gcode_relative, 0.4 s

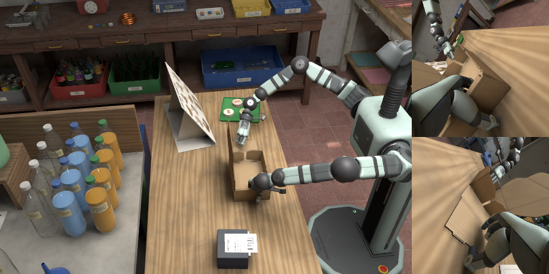R 591 -235 824, 25 10 -96, 28 95 17, 27, tips 14 12 91, 13 66 91, 5 37 62, -8 34 55. L 584 100 836, 12 3 -99, 4 100 3, 60, tips 12 -1 105, 17 -71 104, 3 -76 105, -11 -70 102. Base. Camera 831 1120 2069, -4 -75 -65, -99 9 -5

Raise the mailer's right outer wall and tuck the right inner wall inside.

T1 G91 G1 X0.1 Y1.9 Z14.6 A0.0 B0.0 C0.0 S11.4
T1 M100 (thumb) 1.1 1.2 -1.0
T2 G91 G1 X0.1 Y-0.3 Z0.0 A0.0 B0.0 C0.0 S59.7
